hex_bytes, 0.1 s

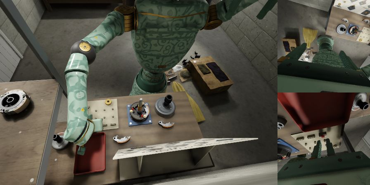R -177 622 235, -6 89 46, -99 1 -14, 17. L 365 205 461, 0 100 -3, -99 -1 -14, 110. Base. Camera 1527, 5 83 56, 100 -6 0

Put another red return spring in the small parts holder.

7937C57067DA7F3787D86800800800800800800000800800800
